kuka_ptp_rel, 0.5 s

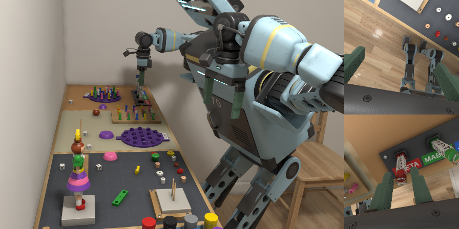R joints 117 135 -85 129 94 -91 22, 158 -572 111, 0 0 -100, -49 -87 0, 28. L joints 156 60 -88 132 126 -102 76, 321 244 280, 0 0 -100, 0 -100 0, 110. Torso joints 366. Base. Camera 892 926 576, -49 -80 -35, -86 50 8

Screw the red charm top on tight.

R: PTP_REL {A1 1.51, A2 -0.01, A3 -0.88, A4 0.27, A5 -1.09, A6 -0.71, A7 -58.63}
L: PTP_REL {A1 -0.17, A2 0.04, A3 -0.10, A4 0.10, A5 -0.16, A6 0.12, A7 -0.01}
SET_torso({t1 1.1})
